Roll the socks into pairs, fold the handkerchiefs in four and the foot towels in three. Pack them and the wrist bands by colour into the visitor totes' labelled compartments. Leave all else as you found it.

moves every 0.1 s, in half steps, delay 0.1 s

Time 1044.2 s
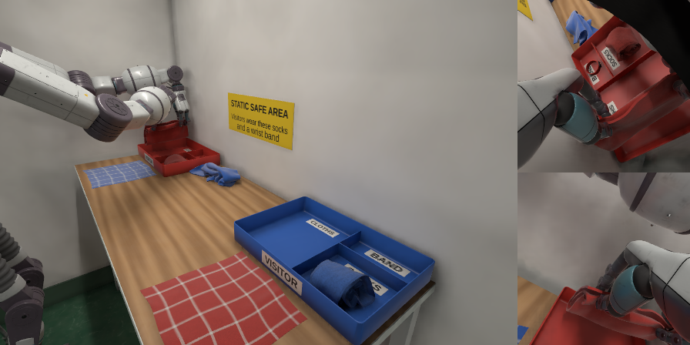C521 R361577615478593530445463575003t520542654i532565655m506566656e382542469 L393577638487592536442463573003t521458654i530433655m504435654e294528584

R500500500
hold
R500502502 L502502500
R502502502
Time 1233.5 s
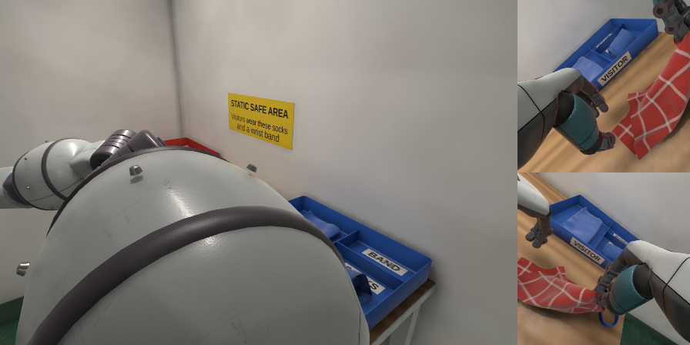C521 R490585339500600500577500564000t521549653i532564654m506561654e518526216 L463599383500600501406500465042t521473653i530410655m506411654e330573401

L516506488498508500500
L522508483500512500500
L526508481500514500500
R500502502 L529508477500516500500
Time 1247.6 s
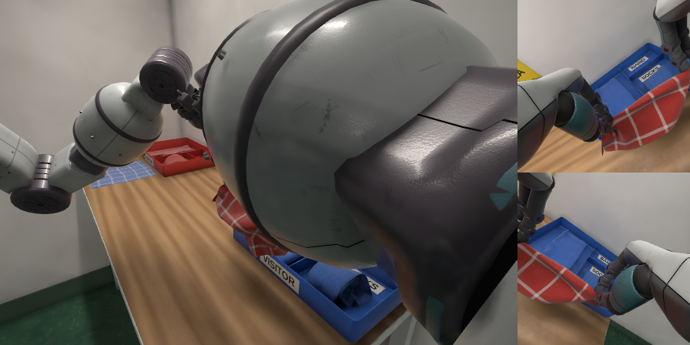C521 R514562357500600500577500564000t521549653i532564654m506561654e526514228 L486561396500600500415500448000t521452654i530435655m505441654e371571406

hold
R496508498 L498508498
R493516495 L495518495
R489526493 L489526493
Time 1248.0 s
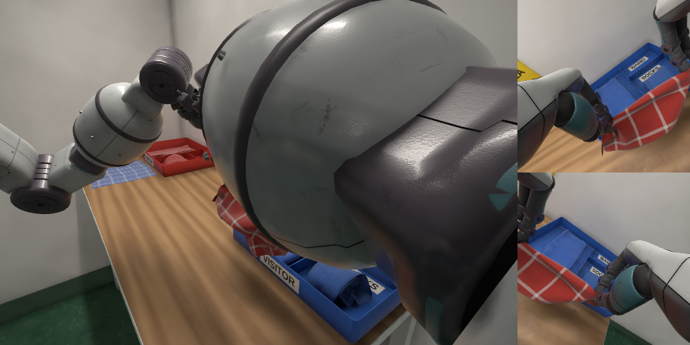C521 R514563357500600500577500564000t521549653i532564654m506561654e525515228 L486562396500600500415500448000t521452654i530435655m505441654e369572405

R487528490 L485526490500502500500
R484530486 L481530488
R482530486500498498500 L480530485
R478530483 L478530485
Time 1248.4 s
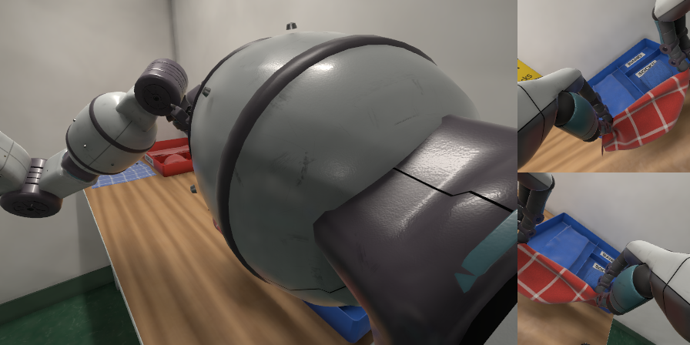C521 R511568354500600500577500564000t521549653i532564654m506561654e524518225 L482568394500600500414500449000t521452654i530435655m505441654e363574403

R476528483 L476528483
R476526481e494506487 L476526483
R474526481 L476526481
R474524483 L474526481498500502500
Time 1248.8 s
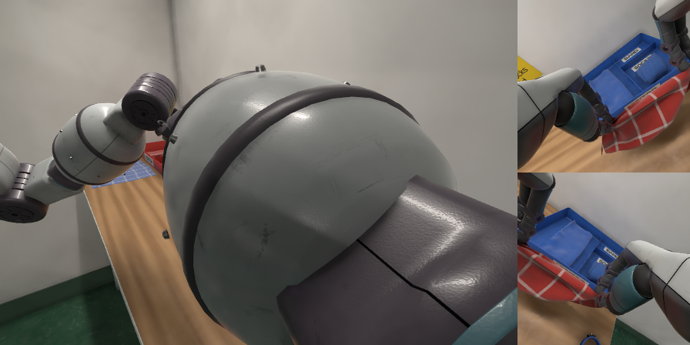C521 R506574351501600500576499565000t521549653i532564654m506561654e522520223 L477574390500600500414500449000t521452654i530435655m505441654e356576401

R474528481 L474528481
R476526481 L474526483
R474524481 L474524481
R474524481 L474524481
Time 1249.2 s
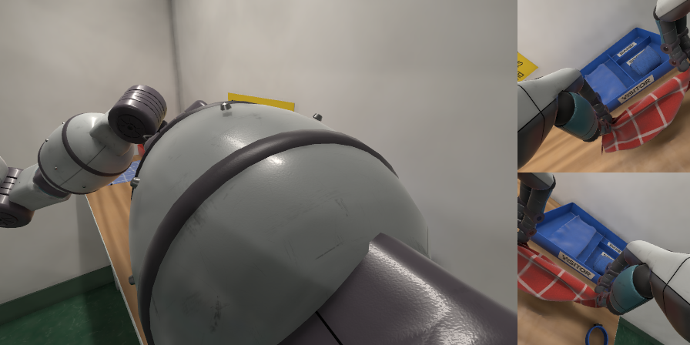C521 R501580347501600500576499565000t521549653i532564654m506561654e520523220 L472580386500600499414499449000t521452654i530435655m505441654e349578398

R474524481 L474524481
R474524481 L474524481e465502492
R472524480 L474524479e465500492
R474524481 L472524480e465502492
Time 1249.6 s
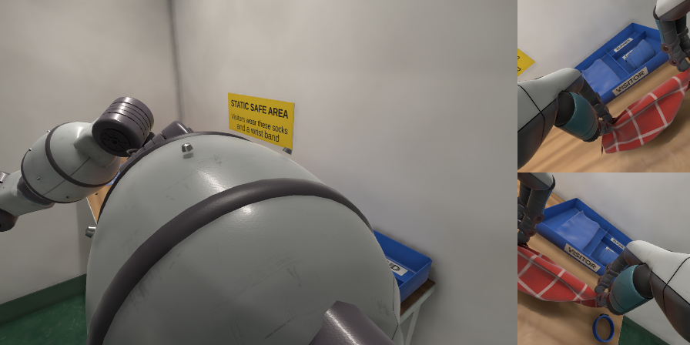C521 R495585343501600500576499565000t521549653i532564654m506561654e518526217 L467585382500600499414499449000t521452654i530435655m505441654e342578396

R474524481e493508489 L472524480e463504487
R472524479e493508489 L472524480e465504488
R474520481 L474522481e465500488
R476522481 L476524481e469500488
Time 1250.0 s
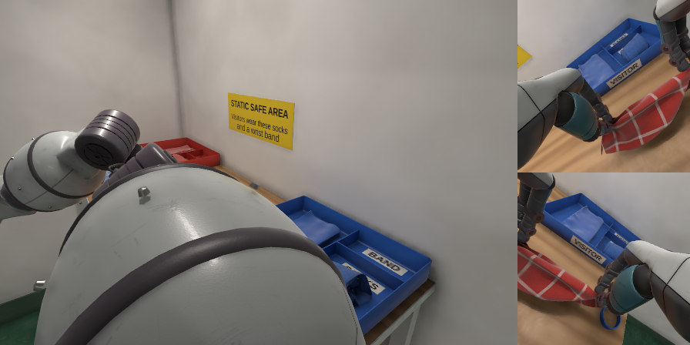C521 R490589339501600500576499565000t521549653i532564654m506561654e516528215 L461589378500600499414499449000t521452654i530435655m505441654e334579394

R480518485 L480518483e473500491
R483516488500500502500 L483514488
R489510493 L487510492
R495504495 L495504495
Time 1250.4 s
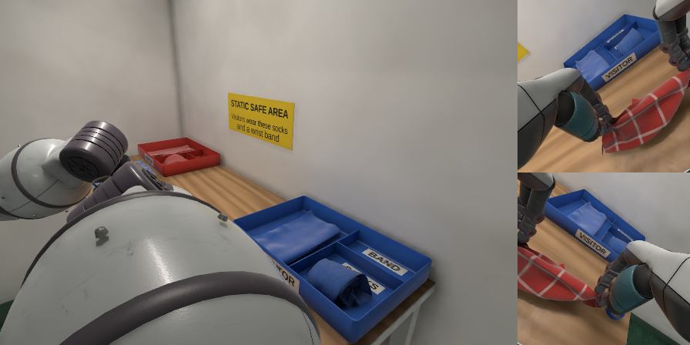C521 R486593336500600500576500565000t521549653i532564654m506561654e515530213 L457593375500600499414499449000t521452654i530435655m505441654e330579392

hold
hold
hold
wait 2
R498498500 L498498500
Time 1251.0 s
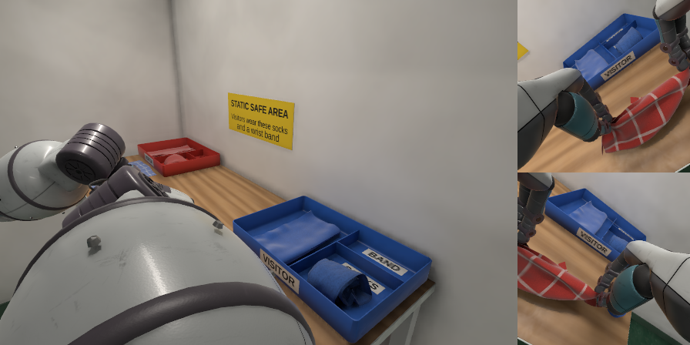C521 R485594336500600500576500565000t521549653i532564654m506562654e515530213 L456594375499600499414499449000t521452654i530435655m505441654e330579392

hold
hold
R500500498
hold
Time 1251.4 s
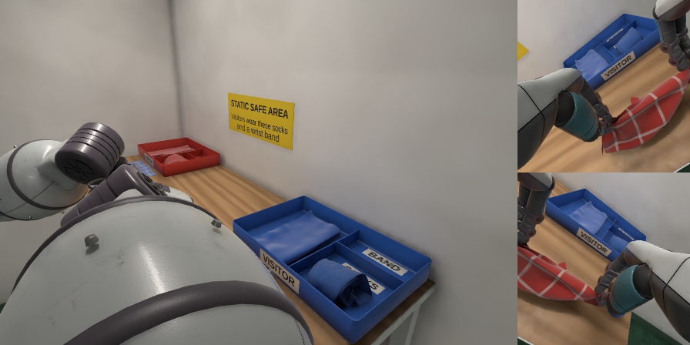C521 R485593335500600500576500565000t521549653i532564654m506561654e515530213 L456593375499600499414499449000t521452654i530435655m505441654e329579392

hold
hold
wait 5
R504488502 L504488502
R505474507 L507474505
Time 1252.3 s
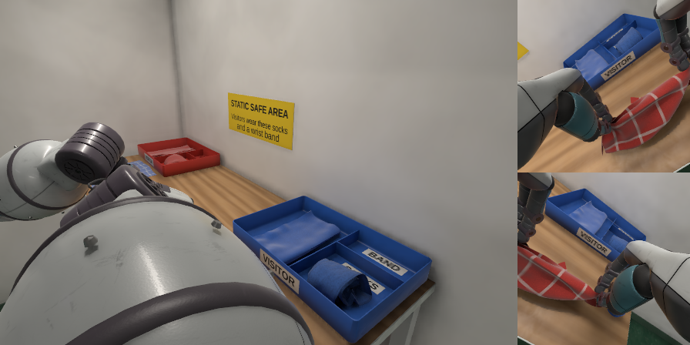C521 R485593335500600500576500565000t521549653i532564654m506561654e515530213 L456593375499600499414499449000t521452654i530435655m505441654e330579392

R511462509 L511462507500498498500
R513456510 L511458509
R513450510 L513452512
R513448512e518476514 L515448512502500500500
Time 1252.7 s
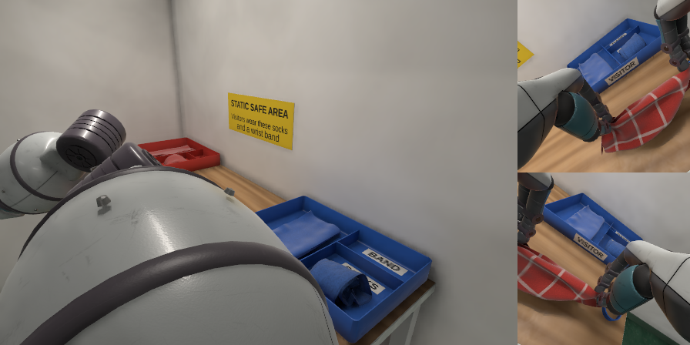C521 R487585337500600500576500565000t521549653i532564654m506561654e517527215 L458585376500600499414500448000t521452654i530435655m505441654e336579394

R516450514e518474516 L519448512
R520452515e516476516 L520450515
R524450517e514476514 L524450517
R524454517e512478516 L524456517
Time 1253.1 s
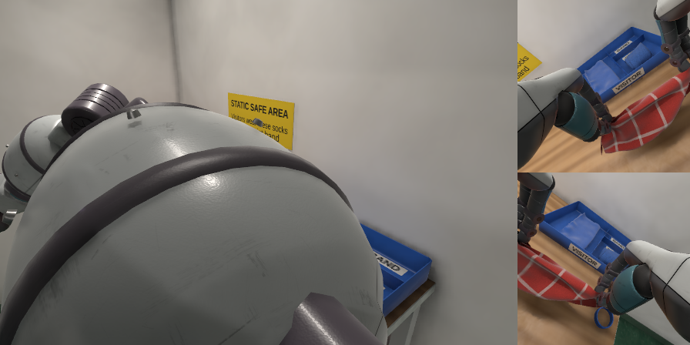C521 R491574340500600500576500565000t521549653i532564654m506561654e520522217 L462574379501600500414501448000t521452654i530435655m505442654e346578398

R524458517e510480515 L522458517
R522464517e510482513 L520464517
R515474512e507486511 L516474514
R511480509 L513480510
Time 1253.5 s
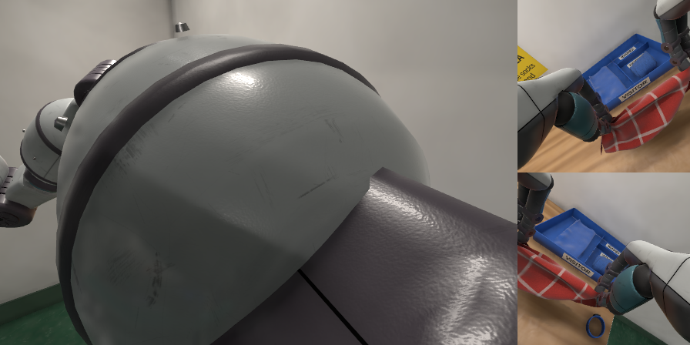C521 R495566343500600500576500565000t521549653i532564654m506562654e523518220 L467566382500600500414500448000t521452654i530435655m505442654e355577400

R505488505 L505488505
hold
R500500500
hold
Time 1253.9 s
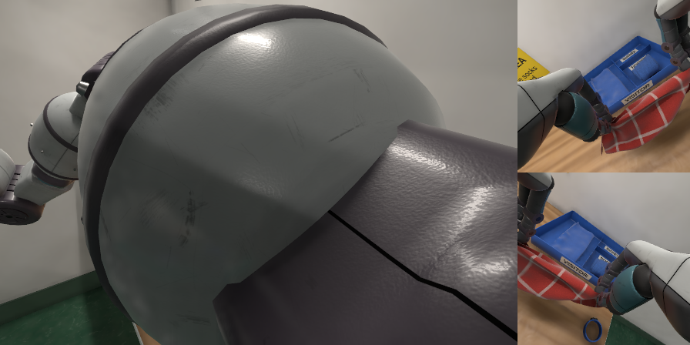C521 R496564344500600500576500565000t521549653i532564654m506561654e523517220 L468565383500600500414500448000t521452654i530435655m505442654e356576401

hold
hold
R500502500 L502500500
R502502500
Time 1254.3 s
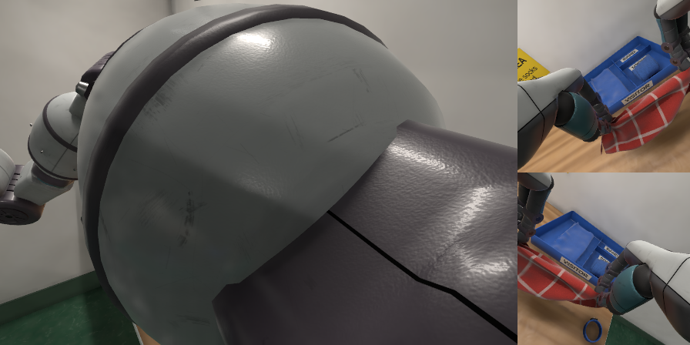C521 R497564344500600500576500565000t521549653i532564654m506562654e523517220 L468564383500600500414500448000t521452654i530435655m505442654e356576401

hold
hold
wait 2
B500501500
B500504500
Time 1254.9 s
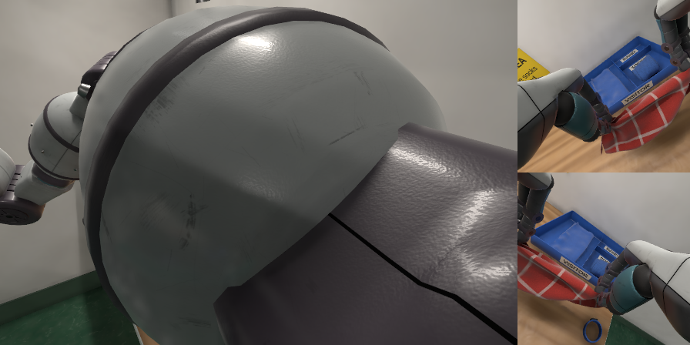C521 R497565344500600500576500565000t521549653i532564654m506562654e523517220 L468564384500600500414500448000t521452654i530435655m505442654e356576401

B500508500
L500502502 B499511500
B499514501
L498500502 B499516501
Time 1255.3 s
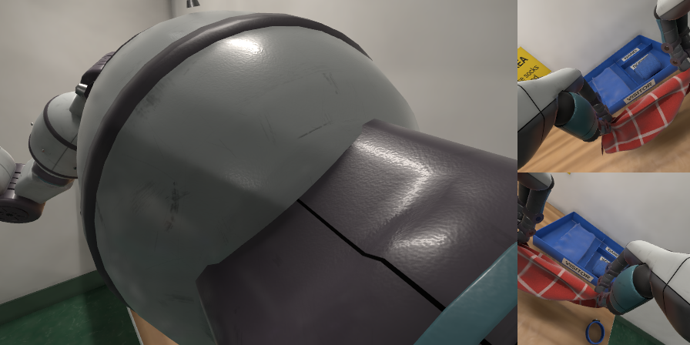C521 R494565347500600500576500565000t521549653i532564654m506562654e520517223 L465565387500600500415500448000t521452654i530435655m505441654e354576404

B499519500
B499521500
B499524501
B499527501
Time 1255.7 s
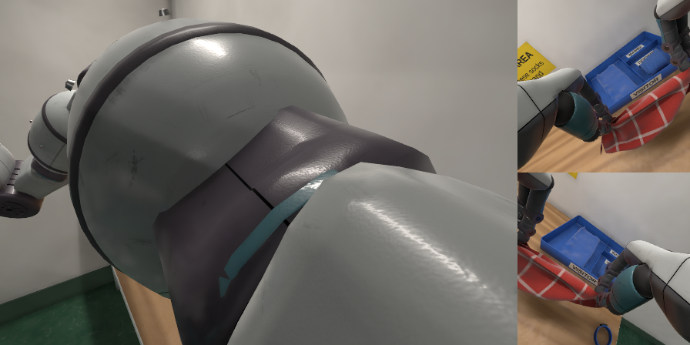C521 R489565354500600500576500565000t521549653i532564654m506562654e515517231 L460565394500600500415500448000t521452654i530435655m505441654e348576411

B498529501
B498531500
B498533501
B499535501
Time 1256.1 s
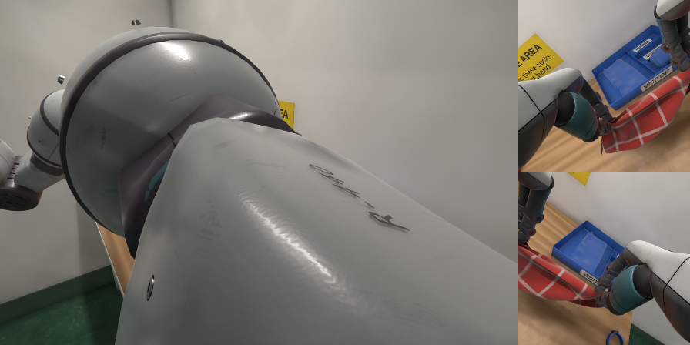C521 R480564365500600500576500565000t521549653i532564654m506562654e507517241 L451564404500600500415500448000t521452654i530435655m505441654e340576421

R500500502 B498536501
B498538501
B498539501
B498540501
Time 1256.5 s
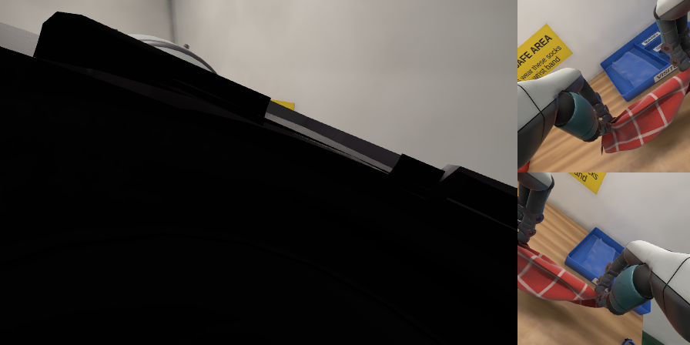C521 R471565377500600500576500565000t521549653i532564654m506562654e497517254 L441565417500600500415500448000t521452654i530435655m505442654e330576433

B498540501
B498541501
B498541501
B498541501
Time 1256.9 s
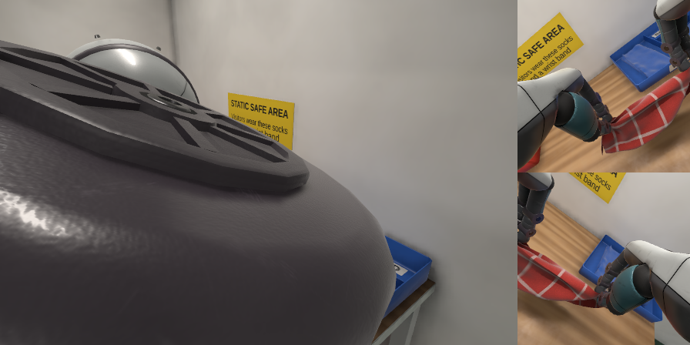C521 R460565391500600500576500565000t521549653i532564654m506562654e487517267 L431565430500600500415500447000t521452654i530435655m505442654e319576446

B498541501
B498541501
B498541501
B498540501
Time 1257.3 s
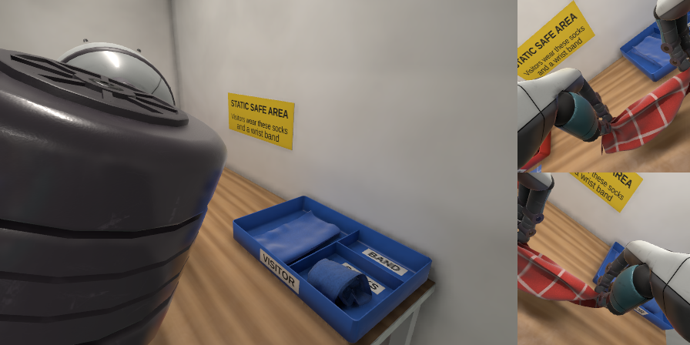C521 R449564405500600500575500566000t521549653i532564654m506562654e476517281 L419565444500600500415500447000t521452654i530435655m505442654e308576460

B498538501
B498537501
B498535501
B498534500
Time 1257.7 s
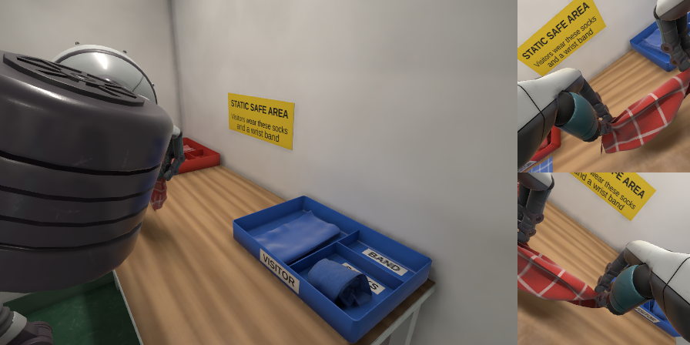C521 R439564417500600500575500566000t521549653i532564654m506562654e467517294 L409565456500600500415500447000t521452654i530435655m505442654e297576472

B498532500
B499530501
B499528501
B499526501
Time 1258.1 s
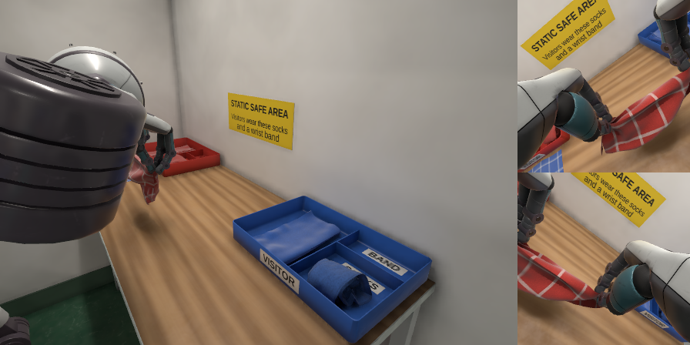C521 R430564428500600500575500566000t521549653i532564654m506562654e459517304 L401564466500600500415500447000t521452654i530435655m505442654e289576482

B499523500
Rm501489494 B499521500
B499518500
B499515501
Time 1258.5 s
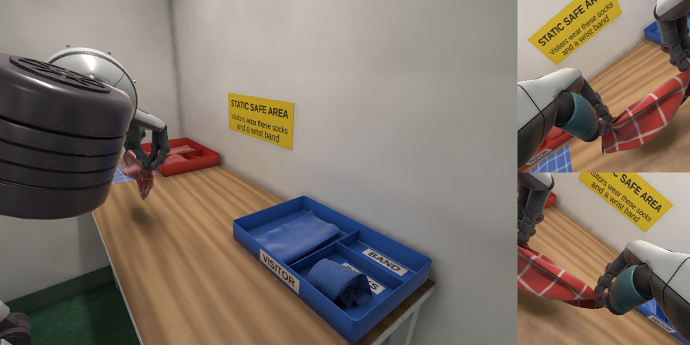C521 R425564435500600500575500566000t522549653i532564654m507562654e453517311 L395565473500600500415500447000t521452654i530435655m505442654e283576489

B499512501
B499509500
B500506500
B500503500
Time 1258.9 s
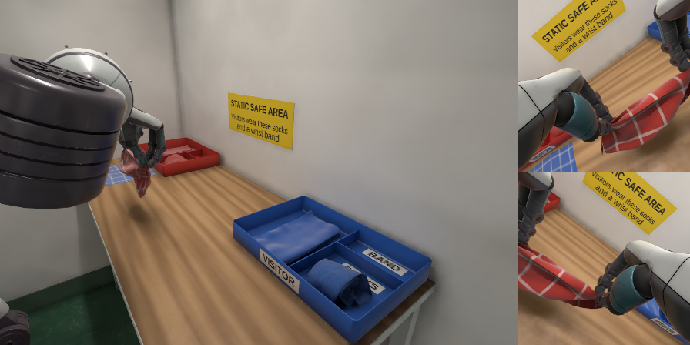C521 R422564438500600500575500566000t522549653i532564654m507562654e451517314 L392565477500600500415500447000t521452654i530435655m505442654e281576492

hold
hold
hold
hold
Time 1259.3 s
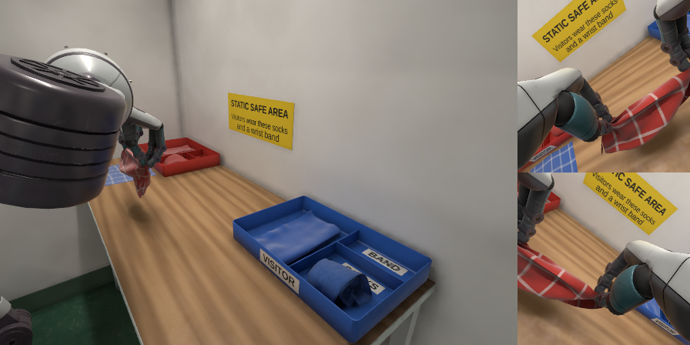C521 R422565438500600500575500566000t522549653i532564654m507562654e450517314 L392565477500600500415500447000t521452654i530435655m505442654e280576492

hold
hold
hold
hold
